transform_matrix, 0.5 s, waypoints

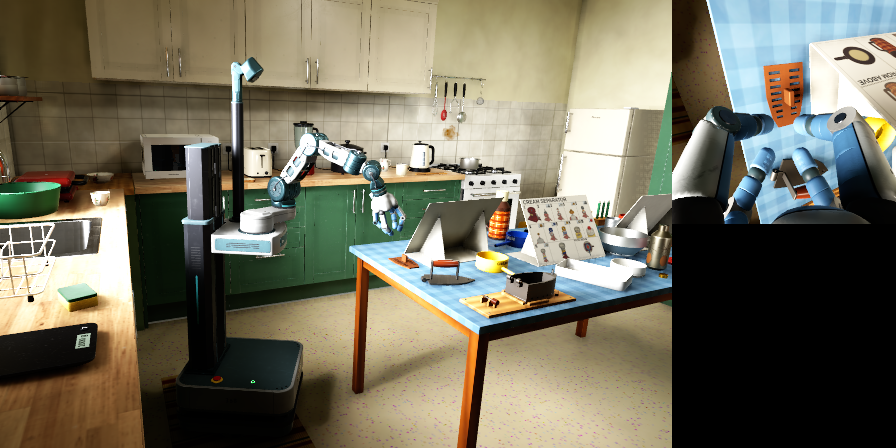R 639 -33 157, 37 13 -92, 87 -40 29, 37, tips 0 -29 158, 28 0 158, 0 28 157, -28 0 157. Base. Camera 482 -1896 633, -4 97 -24, 100 5 3
matrix: 0.327 0.870 0.369 0.639 0.909 -0.396 0.127 -0.033 0.257 0.294 -0.921 0.157; gripper: 0.037; thumb: 0.000 -0.029 0.158; index: 0.028 0.000 0.158; middle: 0.000 0.028 0.157; ring: -0.028 0.000 0.157
base: 0.000 0.000 0.000

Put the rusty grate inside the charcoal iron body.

matrix: 0.255 0.907 0.335 0.665 0.931 -0.324 0.169 -0.016 0.262 0.268 -0.927 0.145; gripper: 0.038; middle: 0.000 0.028 0.158; ring: -0.028 0.000 0.158
